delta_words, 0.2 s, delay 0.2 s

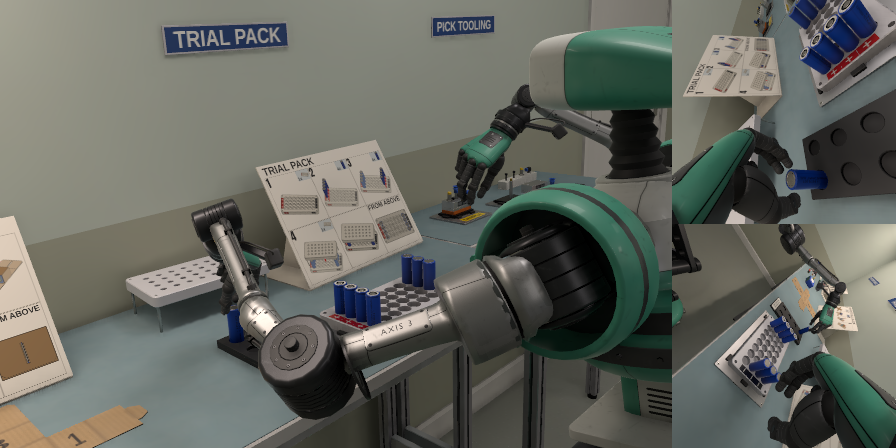R 272 327 1313, -24 94 24, -72 0 -69, 31, tips 15 24 124, 24 70 125, 6 70 126, -10 41 66, -21 39 59. L -209 439 1071, -35 93 16, -41 0 -91, 31, tips 15 -24 125, 23 -69 126, 6 -70 126, -10 -40 66, -21 -39 60. Base. Camera 529, -2 27 96, 100 6 0

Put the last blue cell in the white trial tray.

R right 0 close 1t500501500m500500500r500500500l500500500 L down 23 away 1 tipaway 0 close 24t500495499i500508499m500506499r500500499l500500500 B500500500
